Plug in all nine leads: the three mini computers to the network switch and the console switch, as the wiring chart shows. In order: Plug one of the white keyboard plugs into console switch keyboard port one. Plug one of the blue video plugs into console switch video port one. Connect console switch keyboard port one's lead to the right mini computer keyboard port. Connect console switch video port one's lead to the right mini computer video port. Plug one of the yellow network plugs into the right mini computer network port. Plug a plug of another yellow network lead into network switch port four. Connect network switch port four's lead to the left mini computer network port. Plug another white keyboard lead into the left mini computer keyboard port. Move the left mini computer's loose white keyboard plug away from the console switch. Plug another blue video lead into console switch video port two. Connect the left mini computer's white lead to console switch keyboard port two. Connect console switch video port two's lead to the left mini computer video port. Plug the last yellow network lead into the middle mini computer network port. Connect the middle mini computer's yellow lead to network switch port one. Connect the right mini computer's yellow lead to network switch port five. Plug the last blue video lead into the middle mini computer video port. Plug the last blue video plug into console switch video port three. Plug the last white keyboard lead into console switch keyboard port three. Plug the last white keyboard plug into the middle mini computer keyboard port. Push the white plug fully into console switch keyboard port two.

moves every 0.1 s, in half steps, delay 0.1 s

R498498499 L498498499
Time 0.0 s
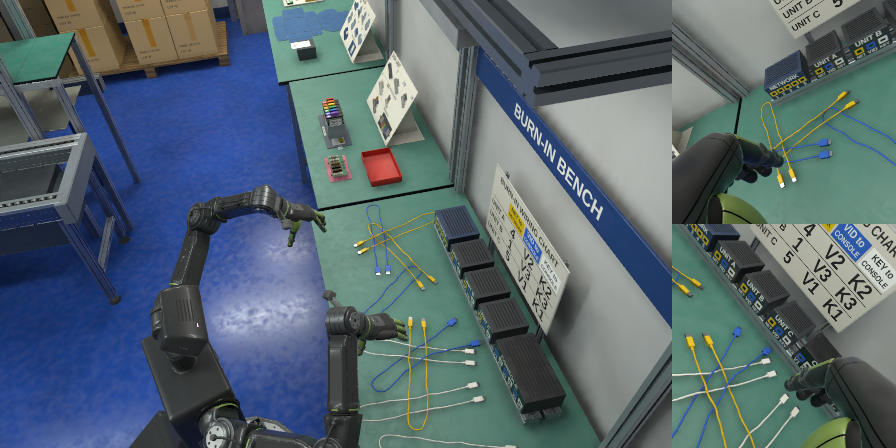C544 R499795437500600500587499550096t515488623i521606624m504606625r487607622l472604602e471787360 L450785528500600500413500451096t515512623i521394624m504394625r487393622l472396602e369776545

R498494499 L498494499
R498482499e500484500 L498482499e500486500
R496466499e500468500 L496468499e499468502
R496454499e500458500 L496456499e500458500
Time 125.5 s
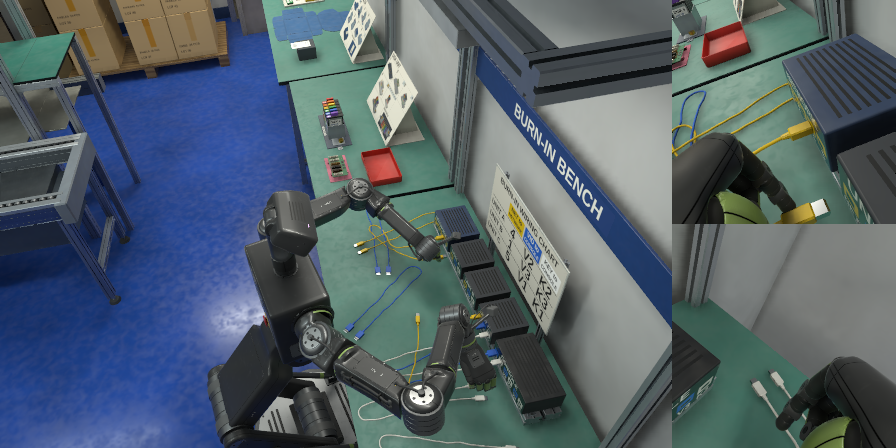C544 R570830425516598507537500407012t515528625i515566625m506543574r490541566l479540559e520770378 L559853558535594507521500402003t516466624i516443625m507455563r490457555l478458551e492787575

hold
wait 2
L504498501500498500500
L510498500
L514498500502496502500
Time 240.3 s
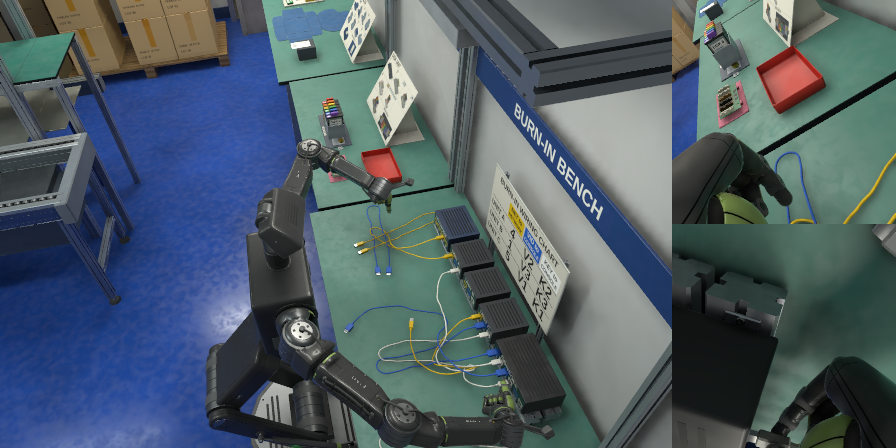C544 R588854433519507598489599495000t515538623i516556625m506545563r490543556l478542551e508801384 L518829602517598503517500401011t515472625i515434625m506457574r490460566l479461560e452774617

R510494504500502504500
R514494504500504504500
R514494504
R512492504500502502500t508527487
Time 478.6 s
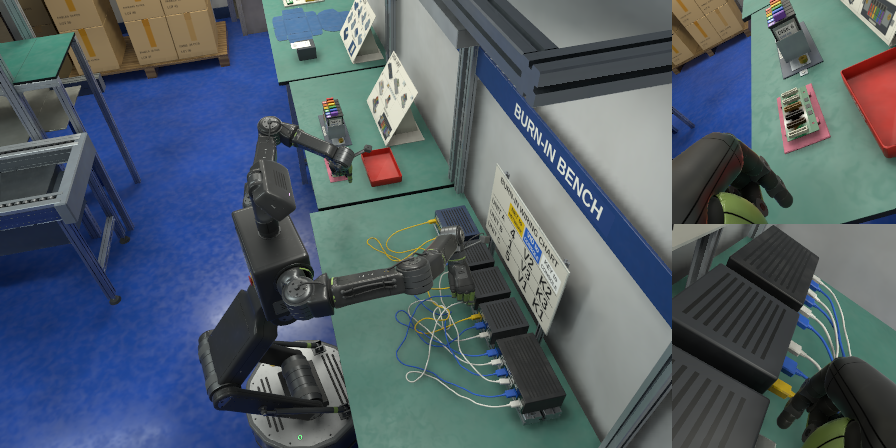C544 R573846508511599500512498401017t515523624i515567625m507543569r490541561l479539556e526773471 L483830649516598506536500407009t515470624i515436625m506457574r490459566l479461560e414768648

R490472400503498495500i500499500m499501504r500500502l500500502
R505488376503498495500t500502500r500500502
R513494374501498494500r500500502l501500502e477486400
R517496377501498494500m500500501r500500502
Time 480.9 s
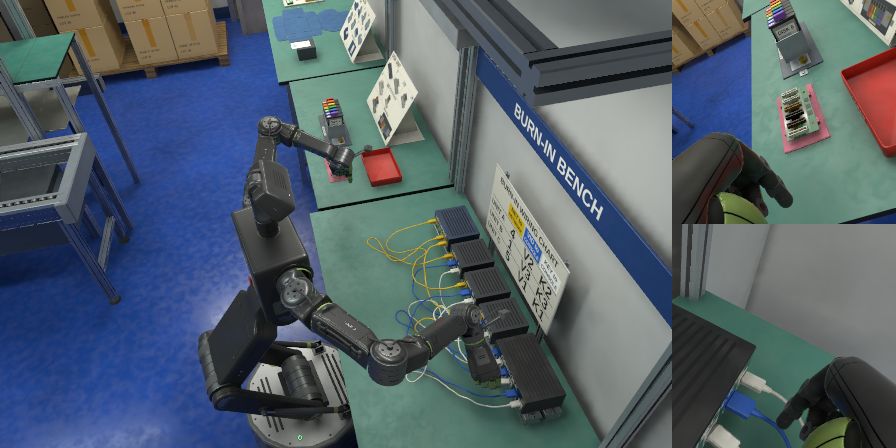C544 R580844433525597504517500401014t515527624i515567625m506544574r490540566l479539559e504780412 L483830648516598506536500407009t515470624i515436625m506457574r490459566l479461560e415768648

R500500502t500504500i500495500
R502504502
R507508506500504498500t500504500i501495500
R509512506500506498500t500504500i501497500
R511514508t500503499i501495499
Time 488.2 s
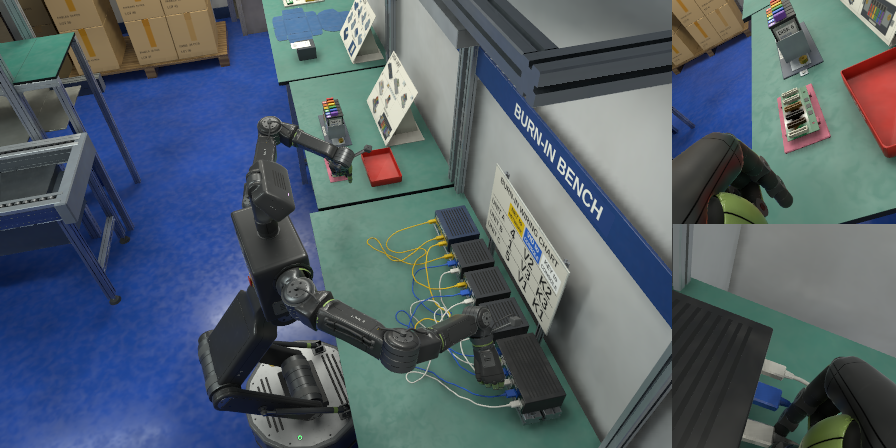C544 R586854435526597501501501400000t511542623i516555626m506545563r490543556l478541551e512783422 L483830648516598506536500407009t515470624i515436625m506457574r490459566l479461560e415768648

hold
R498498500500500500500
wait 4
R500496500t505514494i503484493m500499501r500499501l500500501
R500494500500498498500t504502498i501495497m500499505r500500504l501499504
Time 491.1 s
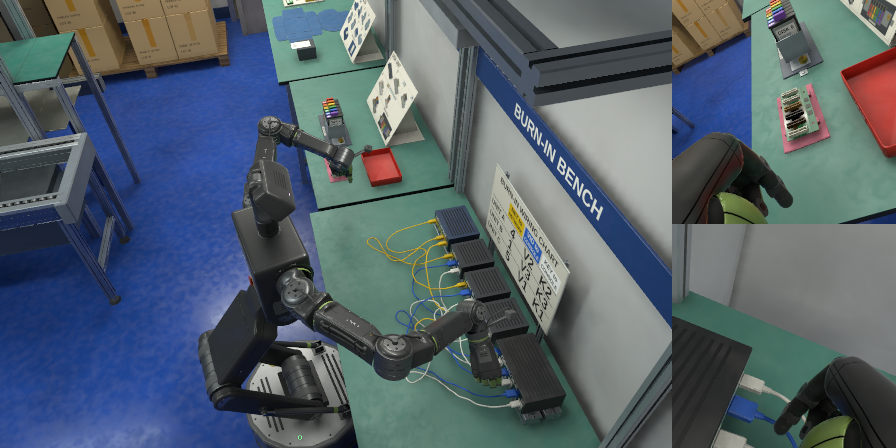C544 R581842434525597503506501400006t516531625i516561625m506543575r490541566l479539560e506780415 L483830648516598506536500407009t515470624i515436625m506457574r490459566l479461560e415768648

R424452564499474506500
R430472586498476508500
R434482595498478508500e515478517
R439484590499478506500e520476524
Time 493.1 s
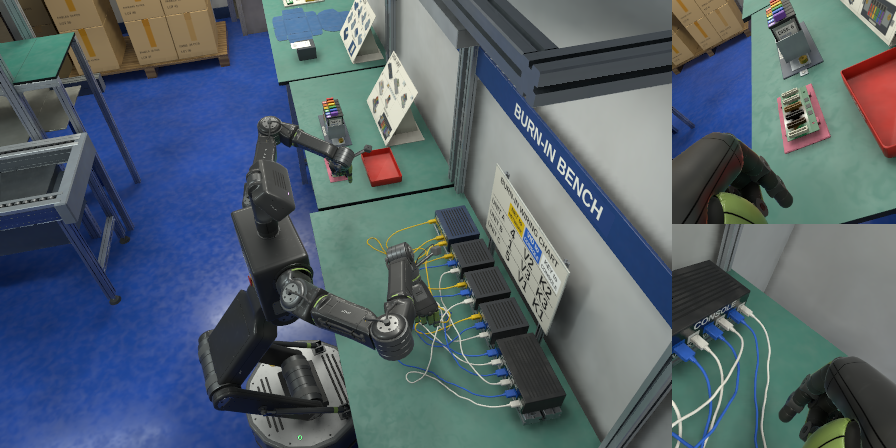C544 R538820473517598506535500406025t515519625i515574625m507544575r490541566l479539560e507763421 L483830649516598506536500407009t515470624i515436625m506457574r490459566l479461560e415768648

R489492504
hold
hold
hold
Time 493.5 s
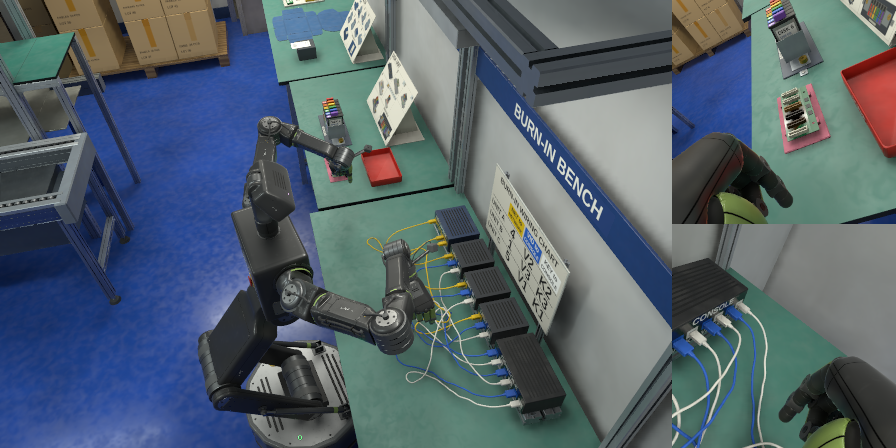C544 R537819474516598506535500406025t515519625i515574625m507544575r490541566l479539560e507761422 L483830649516598506536500407009t515470624i515436625m506457574r490459566l479461560e415768648

hold
hold
hold
hold
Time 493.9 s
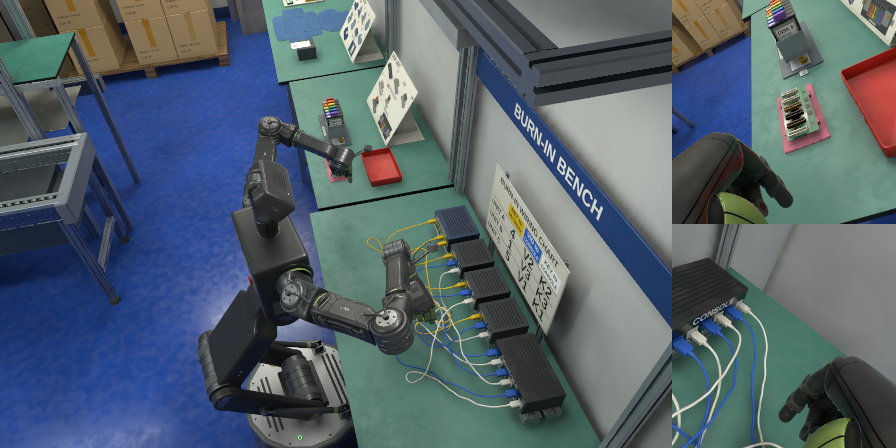C544 R537819474516598506535500406025t515519625i515574625m507544575r490541566l479539560e507762422 L483830649516598506536500407009t515470624i515436625m506457574r490459566l479461560e415768648

hold
hold
hold
hold
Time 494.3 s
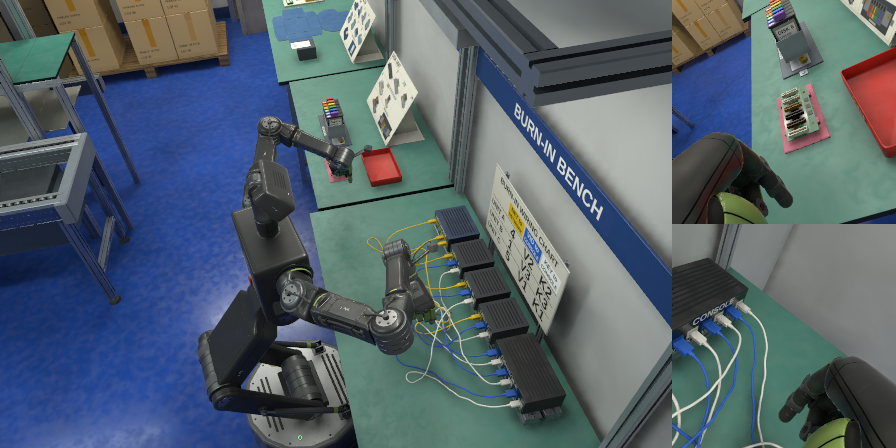C544 R537819474516598506535500406025t515519625i515574625m507544575r490541566l479539560e507762422 L483830649516598506536500407009t515470624i515436625m506457574r490459566l479461560e415768648

done
